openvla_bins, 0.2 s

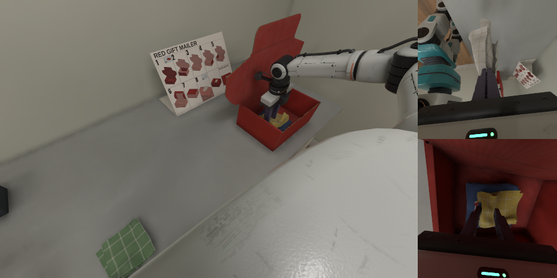R 277 -93 760, 14 54 83, 76 -59 26, 36. L -437 164 139, 55 11 83, -63 -59 50, 2. Base. Head -36 50. Camera 581, 0 -64 -77

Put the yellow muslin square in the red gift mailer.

123 131 126 123 123 132 71 128 128 128 128 128 128 0 128 128 128 128 128
